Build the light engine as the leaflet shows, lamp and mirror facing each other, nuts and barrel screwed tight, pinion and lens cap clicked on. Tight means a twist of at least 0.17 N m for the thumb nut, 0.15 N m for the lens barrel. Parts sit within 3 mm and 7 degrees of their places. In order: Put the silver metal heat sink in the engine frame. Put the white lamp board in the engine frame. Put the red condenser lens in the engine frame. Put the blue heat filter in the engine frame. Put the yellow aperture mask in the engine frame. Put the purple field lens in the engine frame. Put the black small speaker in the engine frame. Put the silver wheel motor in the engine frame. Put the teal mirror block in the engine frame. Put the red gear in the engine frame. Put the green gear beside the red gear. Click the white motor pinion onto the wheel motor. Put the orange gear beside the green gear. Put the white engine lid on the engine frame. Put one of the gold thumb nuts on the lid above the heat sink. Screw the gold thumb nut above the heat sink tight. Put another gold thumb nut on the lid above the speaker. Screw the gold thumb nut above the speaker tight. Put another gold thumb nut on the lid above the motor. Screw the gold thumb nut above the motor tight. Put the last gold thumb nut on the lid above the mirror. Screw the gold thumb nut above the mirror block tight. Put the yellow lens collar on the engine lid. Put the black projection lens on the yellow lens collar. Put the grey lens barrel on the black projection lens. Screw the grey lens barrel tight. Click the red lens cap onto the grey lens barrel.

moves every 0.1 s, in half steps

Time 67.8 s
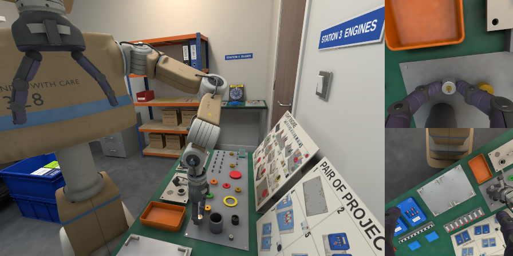C520 R448515329500600500576500565126t500426646i500574647e399444307 L503622363501600500535500594016t500517646i500484647e520523404

L497492500t500491497i500513495
L497472500t500490497i500513495
L497450503
L497430516500504500500
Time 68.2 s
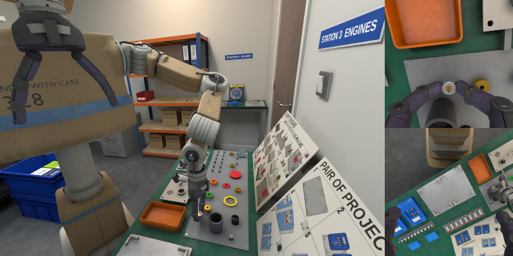C520 R448516329500600500576500565126t500426646i500574647e399444307 L503617363501600500535500594014t500516646i500485647e521521405

L496420536500510500500e526446525
L495436571502514501500e528446550
L492466603502516501500e523464582
L489486624502516501500
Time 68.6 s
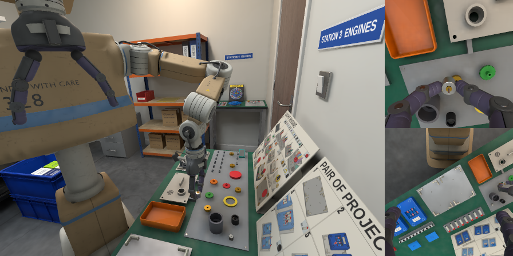C520 R448516329500600500576500565126t500426646i500574647e398445307 L503605376501600499543500590014t500516646i500485647e526511417

L490494630502518501500
L490498630502518501500
L490498627503518500500
L491498629501518498500
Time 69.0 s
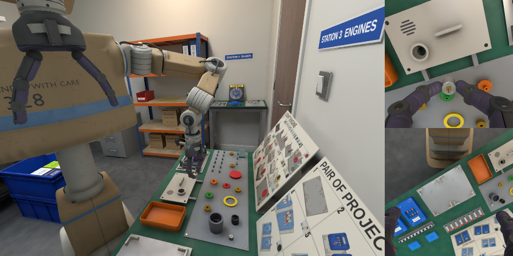C520 R448515329500600500576500565126t500426646i500574647e398445307 L501604403500600500554500584014t500516646i500485647e525508443

L491496629500518500500
L491496626500518500500
L491496629500518500500
L491498626500518500500
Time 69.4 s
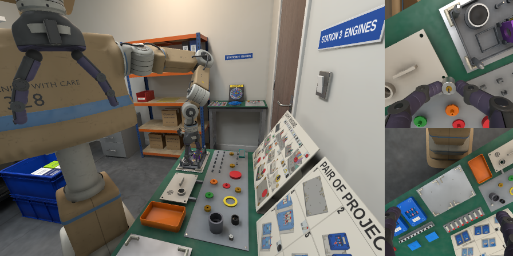C520 R448515330500600500576500565126t500426646i500574647e398445306 L499604430500600500565500576014t500516646i500485647e513498469

L491498629500518500500
L491496629500518500500
L493496630500518500500e429444550
L492500624498518499500e442460535
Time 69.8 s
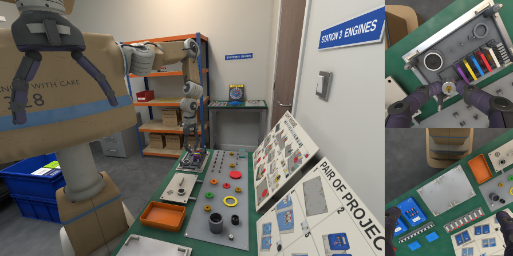C520 R448515329500600500576500565126t500426646i500574647e398445306 L498604457500600501574500568014t500516646i500485647e497484483

L490508614498518499500
L491528592500516500500
L494546563500512500500e537532481
L499550533501508498500e557548467
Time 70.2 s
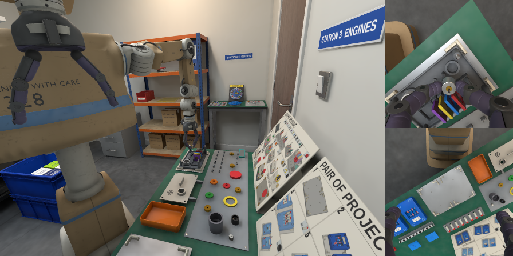C520 R448515329500600500576500565126t500426646i500574647e398445306 L496609475500600500580500560014t500516646i500485647e496484483

L497544513e552548466
L496524502
hold
hold
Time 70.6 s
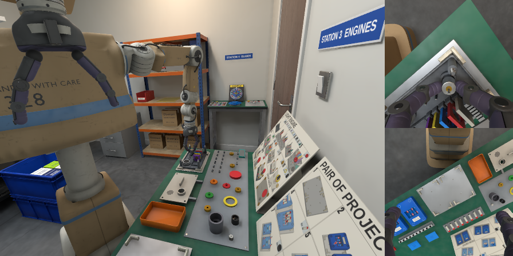C520 R448516329500600500576500565126t500426646i500574647e398445306 L496617478500600500582500558014t500516646i500485647e503490479

L497498500
hold
L498498499
L497500497
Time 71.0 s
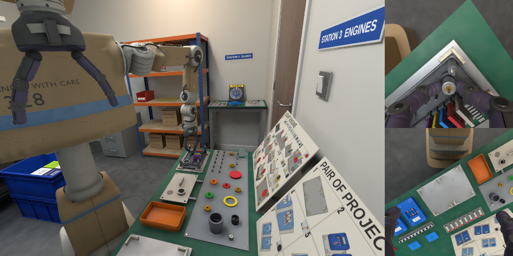C520 R448516329500600500576500565126t500426646i500574647e398445306 L496617478500600500581500558014t500516646i500485647e503491479

L496502499
L497504500e510512488
L499506502e516514487
L497508500e515514489
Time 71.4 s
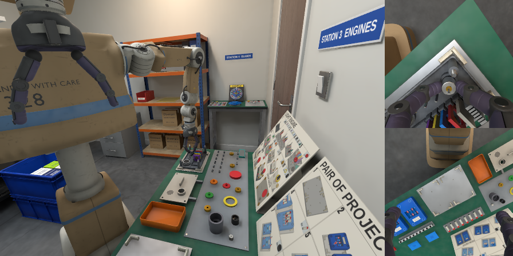C520 R448515329500600500576500565126t500426646i500574647e398445306 L496618478500600500582500558014t500516646i500485647e505492477

L497506500e512514492
L497504500
hold
L497496500
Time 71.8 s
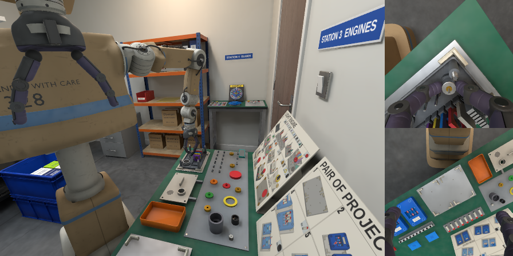C520 R448515329500600500576500565126t500426646i500574647e398445306 L496620478500600500582500558014t500516646i500485646e507494476

hold
hold
hold
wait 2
Lt500492497i500511496
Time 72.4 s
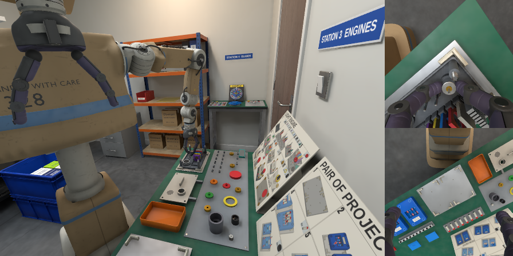C520 R448515329500600500576500565126t500426646i500574647e398445306 L496620478500600500582500558014t500516646i500485646e506494476

Lt500496498i500505498
Lt500501500i500499500
Lt500503500i500498500
Lt500505500i500496500
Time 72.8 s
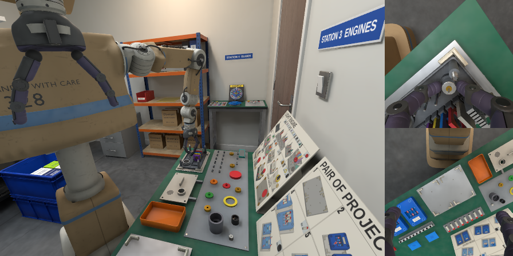C520 R448515329500600500576500565126t500426646i500574647e398445306 L496620478500600500582500558019t500518646i500483647e506494476

Lt500513500i500488500
Lt500511500
Lt500507500
hold
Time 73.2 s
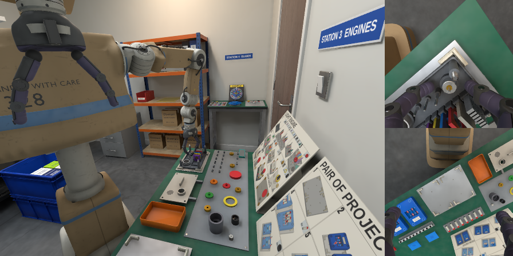C520 R448515329500600500576500565126t500426646i500574647e398445306 L496619478500600500582500558042t500530646i500471647e506494476

hold
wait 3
Re505500507 L498482499e499484502
L500458500e487460510
L516440500500488500500e475440518
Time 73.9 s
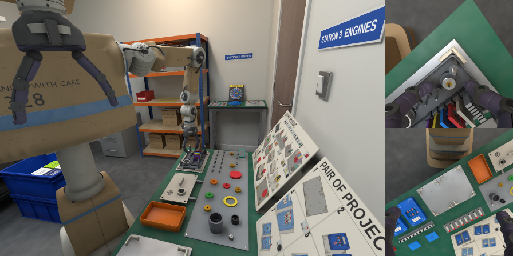C520 R448516329500600500576500565126t500426646i500574647e398445306 L497616478500600500581499558042t500530646i500471647e505490477

L536432494498474499500e469432518
L559446489497452500500e473450514
L573472488499434502500
L581490487500422500500
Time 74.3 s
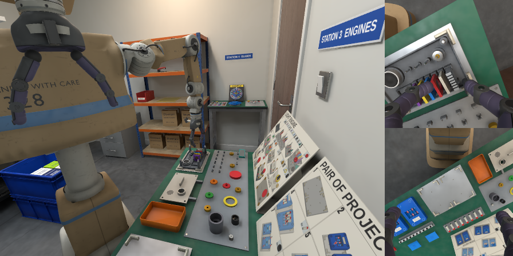C520 R448516329500600500576500565126t500426646i500574647e398445306 L508606476501600500559500581042t500530646i500471647e500480480

L584496487500420500500
L581498487500422500500
L583496486500420500500
L581496484500420500500
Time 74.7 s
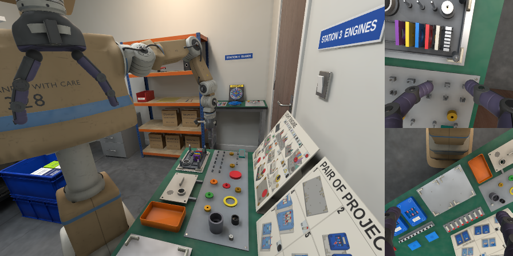C520 R448515329500600500576500565126t500426646i500574647e398445306 L526606473500600500505500600042t500530646i500471647e503484478

L580496486500420500500
L583496486500420500500
L583498486501420498500
L583498486501420498500
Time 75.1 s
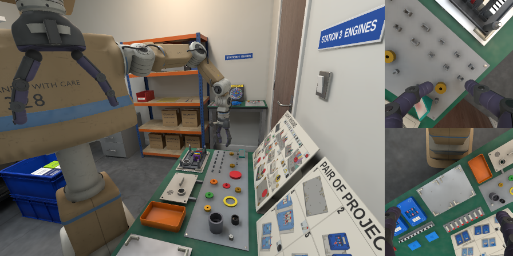C520 R448515329500600500576500565126t500426646i500574647e398445306 L544606471500600500449500586042t500530646i500471647e508491474

L580496486501422498500
L581500487500420500500
L578506488500422500500
L564520489501442498500
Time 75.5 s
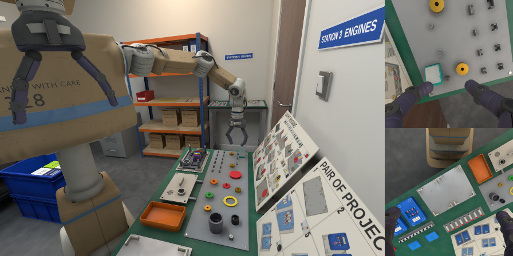C520 R448515329500600500576500565126t500426646i500574647e398445306 L561607468499600499410500544042t500530646i500471647e516503463

L539532494501472498500e529564422
L518526497503490497500
hold
hold
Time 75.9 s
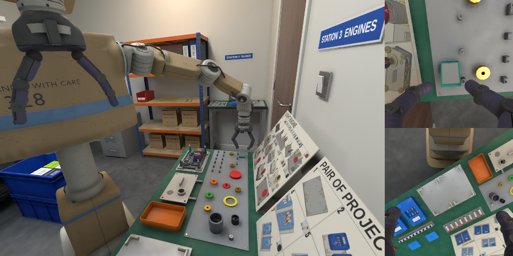C520 R448516329500600500576500566126t500426646i500574647e398445306 L567612467500600500405500532042t500530646i500471647e520511453

hold
L496496502
hold
L494500500
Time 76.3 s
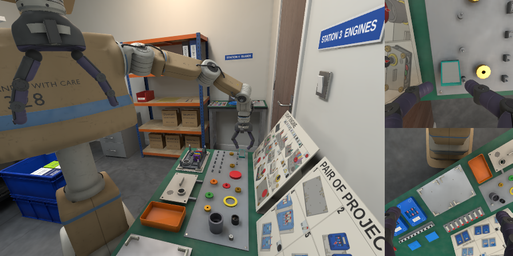C520 R448515329500600500576500565126t500426646i500574647e398445306 L568612467500600500405500532042t500530646i500471647e520511453

L492512501500498500500
L492524501
L493530499500498500500
L494526500
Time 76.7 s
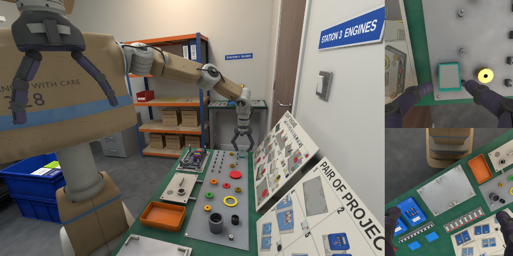C520 R448515329500600500576500565126t500426646i500574647e398445306 L567617467500600500405500531042t500530646i500471647e520516450

L494512500500500500500
hold
hold
L494496498
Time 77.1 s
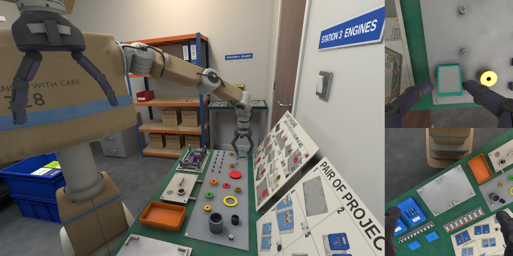C520 R448515329500600500576500565126t500426646i500574647e398445306 L567619467500600500405500531042t500530646i500471647e519520448

hold
Lt500494500i500506500
hold
Lt500494500i500506500
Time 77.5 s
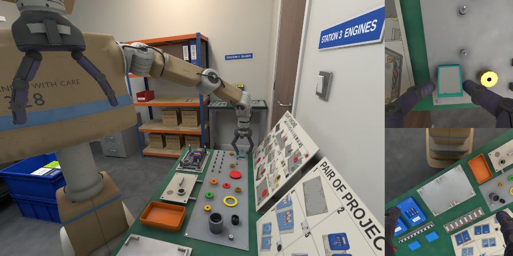C520 R448515329500600500576500565126t500426646i500574647e398445306 L567619467500600500405500531034t500525646i500475647e519520447

Lt500494500i500506500
Lt500494500i500506500
Lt500497499i500505499
Lt500494497i500511496
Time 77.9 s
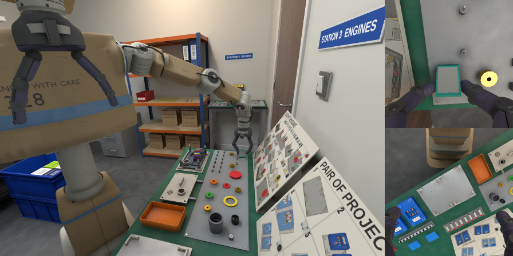C520 R448515329500600500576500565126t500426646i500574647e398445306 L567619467500600500405500531028t500522647i500477648e519520447

Lt500490496i500517494
L494488500t500489496i500517494
L494468500t500488496i500517494
L491446498500502500500
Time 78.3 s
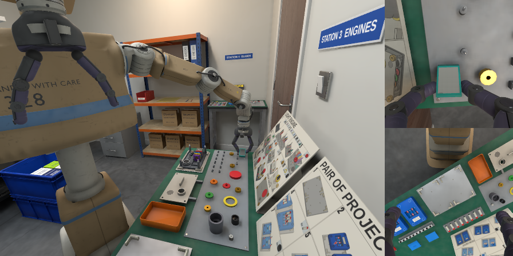C520 R448516329500600500576500565126t500426646i500574647e398445306 L567617467500600500405500531027t500522646i500479647e520517449

L483434496500514500500
L470436493500532500500
L454460490500554500500
L442482485499572502500
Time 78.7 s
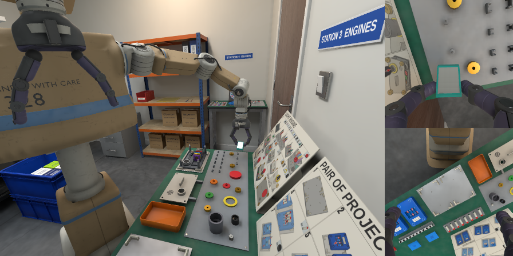C520 R448515329500600500576500565126t500426646i500574647e398445306 L563606466501600501414500551027t500522646i500479647e517502463

L436496483499578502500
L436498483499578502500
L436496483500580500500
L439496483500578500500
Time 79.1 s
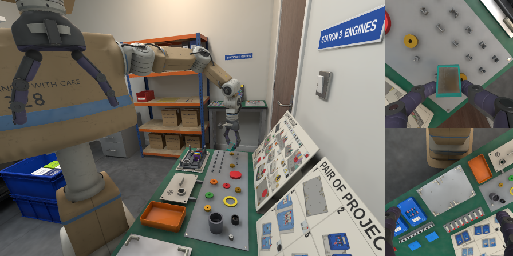C520 R448516329500600500576500565126t500426646i500574647e398445306 L550606462501600501456500590027t500522646i500479647e512495471

L438496484499576502500
L438496484500578503500
L438496484500580500500
L440496484500578500500
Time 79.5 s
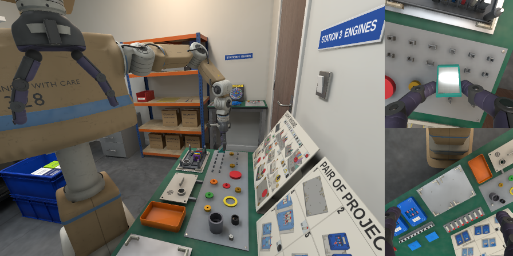C520 R448515329500600500576500565126t500426646i500574647e398445306 L538606459501600501511499599027t500522646i500479647e508490474

L438496484499578502500e488490511
L439496483499580502500e488490511
L439498483499580502500e491494508
L438498484500580500500
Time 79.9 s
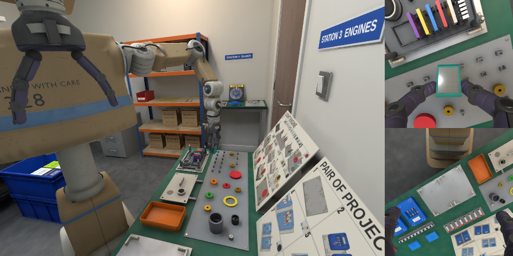C520 R448515329500600500576500565126t500426646i500574647e398445306 L526606455500600500563500578027t500522646i500479647e506488477

L438498484500580500500
L440496484500578500500
L438496484500578500500
L438496484500578500500
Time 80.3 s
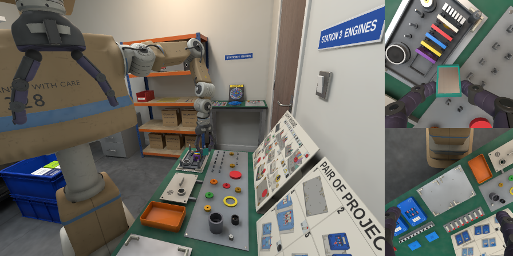C520 R448515329500600500576500565126t500426646i500574647e398445307 L513606452500600500595500531027t500522646i500479647e505486477

L440498484499578502500
L442504485499574502500
L451518487500560500500
L464532490500542500500
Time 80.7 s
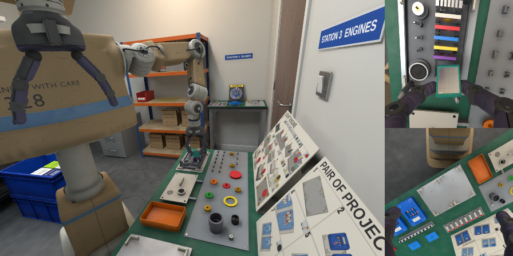C520 R448515329500600500576500565126t500426646i500574647e398445307 L503607449500600500599500485027t500522646i500479647e506488476

L481540495500522500500
L493534499
L497518500
hold
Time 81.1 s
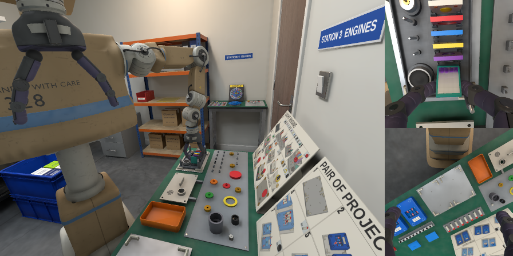C520 R448516329500600500576500565126t500426646i500574647e398445307 L500615448500600500596500471027t500522646i500479647e509494473

hold
hold
L497498500
L500502500498498499500
L500504500
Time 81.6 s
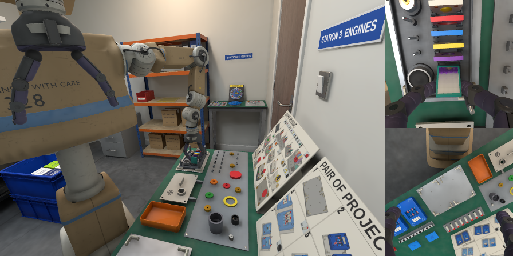C520 R448515329500600500576500565126t500426646i500574647e398445307 L500615448500600500596500471027t500522646i500479647e510494473

L499506502500498500500
L497508500
L497508500
L497506500
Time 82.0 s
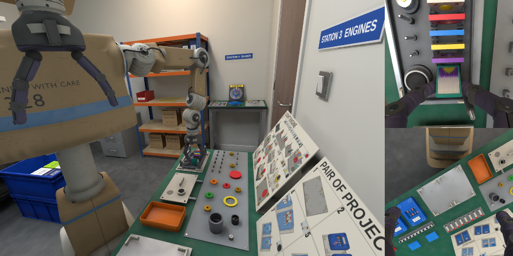C520 R448516329500600500576500565126t500426646i500574647e398445307 L500617448500600500596500472026t500522646i500479647e510496472

hold
hold
hold
L497498500t500492498i500511496
Lt500498499i500503499
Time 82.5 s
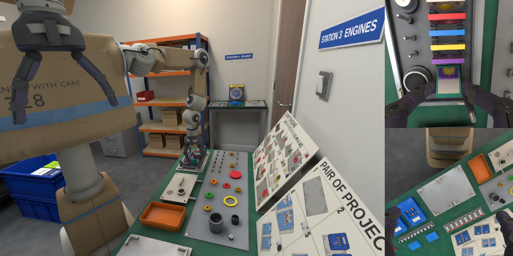C520 R448515329500600500576500565126t500426646i500574647e398445307 L500618448500600500596500472027t500522646i500479647e510497472

Lt500502500i500498500
Lt500503500i500496500
Lt500503500i500496500
hold
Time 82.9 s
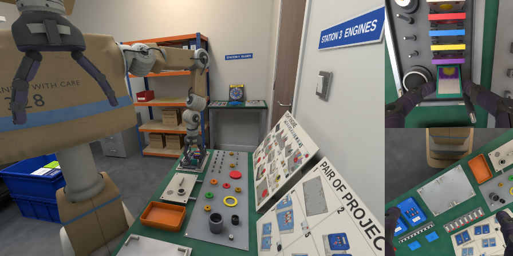C520 R448515329500600500576500565126t500426646i500574647e398445307 L500618448500600500596500472033t500525646i500475647e510497472

hold
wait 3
L497494500
L497486500i500498500
L497478500i500499500
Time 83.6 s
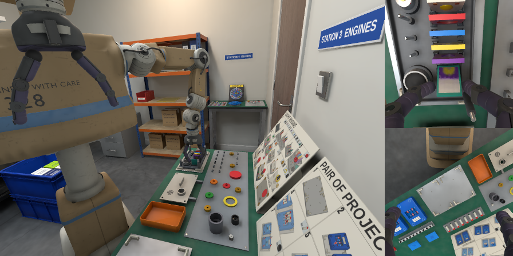C520 R448516329500600500576500565126t500426646i500574647e398445307 L500617448500600500596500472036t500526646i500474647e510496472

L497472500
L499474502
hold
Lt500501500
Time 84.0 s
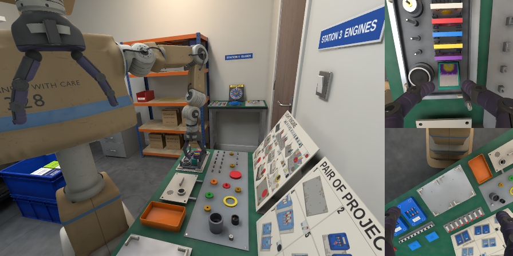C520 R448515329500600500576500565126t500426646i500574647e398445307 L500613448500600500596500472036t500526646i500473647e509492474

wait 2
Lt500501500
Lt500509503i500491503
Lt500522504i500475504
Lt500535502i500461501
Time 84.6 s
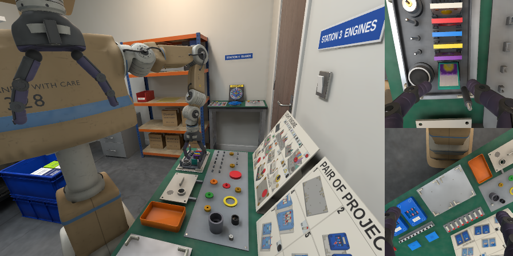C520 R448515329500600500576500565126t500426646i500574647e398445307 L500613448500600500596500472057t500537649i500464650e509492474

Lt500536497i500463497
Lt500524496i500476496
Lt500513497
hold
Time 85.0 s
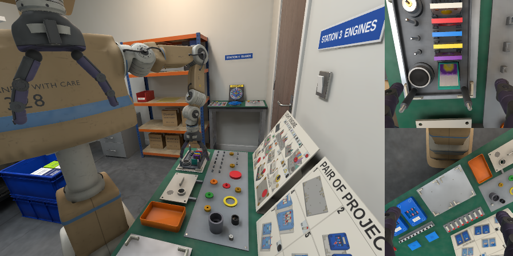C520 R448515329500600500576500565126t500426646i500574647e398445307 L500613448500600500596500472126t500573646i500428647e509492474

Li500498499
hold
L497490500t500491500i500508500
L497472500500498500500t500487500i500512500
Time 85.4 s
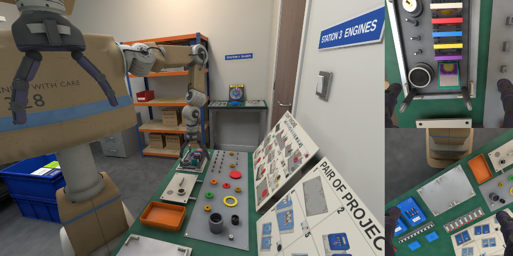C520 R448516329500600500576500565126t500426646i500574647e398445307 L500613448500600500596500472126t500575646i500426647e509492474

L502462491501494498500i500511500
L518470473501488498500t500492499i500510499
L535484449500484500500t500494500i500511500
L554494423499478502500t500494500i500511500
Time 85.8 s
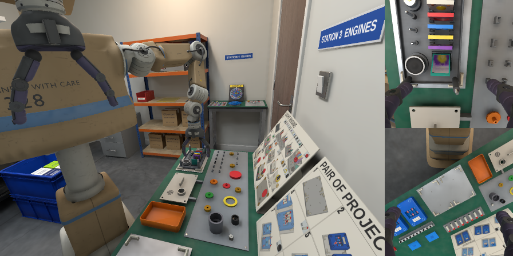C520 R448515329500600500576500565126t500426646i500574647e398445307 L504607443500600500598500479099t500559646i500444647e508490474

L570496405500472500500t500494500i500512500
L573496397501470498500t500493500i500511497
L572496399501470498500t500493500i500511492e544554432
L572496399500470500500t500492500i500513485
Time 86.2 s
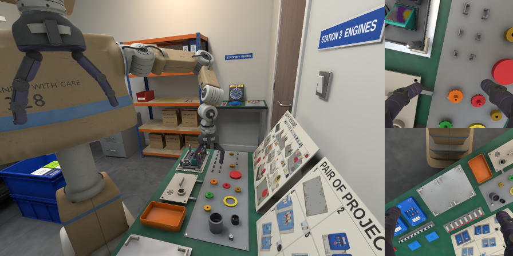C520 R448516329500600500576500565126t500426646i500574647e398445306 L519607423500600499600500500076t500551646i500459644e516501464

L570496402501470498500t500492498i500512487
L553502422501476498500t500492494i500511492
L538510443501482498500t500492491i500510497
L518530473500486500500t500490488i500512499
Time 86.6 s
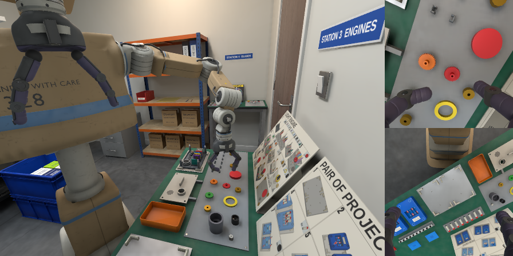C520 R448516329500600500576500565126t500426646i500574647e398445306 L532608406500600500598500518050t500540641i500473631e522509449

L504546493501488498500t500489490i500511500
L497550503500494497500t500491493i500505500
L496542502t500493497i500504500
L497522500t500495499
